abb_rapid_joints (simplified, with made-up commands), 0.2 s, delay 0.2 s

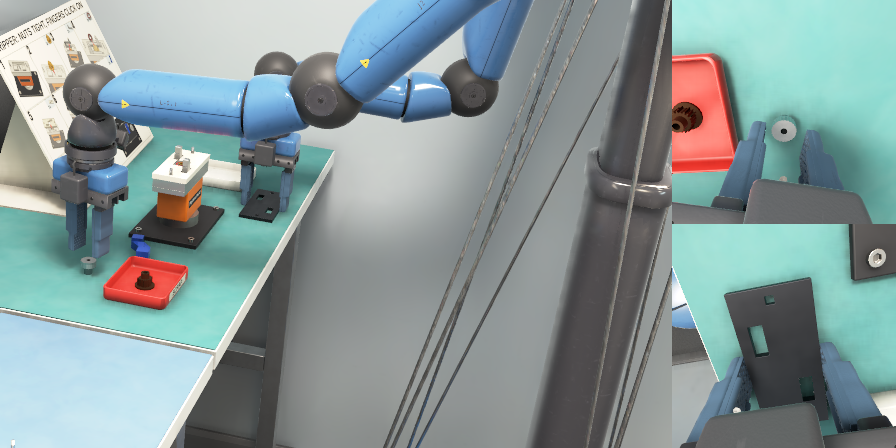R joints -12 3 91 0 -95 -77, 448 -136 873, 0 0 -100, 100 -1 0, 58. L joints 0 33 54 0 -87 75, 623 217 907, 0 0 -100, 97 -26 0, 30. Torso joints 805. Base. Camera 120 1462 1541, 11 -91 -39, -98 -17 12
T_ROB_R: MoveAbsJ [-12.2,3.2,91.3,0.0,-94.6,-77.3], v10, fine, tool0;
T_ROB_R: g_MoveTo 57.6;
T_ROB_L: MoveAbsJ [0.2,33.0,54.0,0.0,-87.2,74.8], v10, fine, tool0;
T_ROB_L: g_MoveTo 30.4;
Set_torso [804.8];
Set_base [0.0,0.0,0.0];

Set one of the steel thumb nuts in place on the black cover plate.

T_ROB_R: MoveAbsJ [-12.4,3.1,93.7,0.0,-96.9,-77.2], v60, fine, tool0;
T_ROB_R: g_MoveTo 47.7;
T_ROB_L: MoveAbsJ [0.2,32.9,54.1,0.0,-87.3,74.8], v10, fine, tool0;
Set_base [0.0,-0.1,0.0];
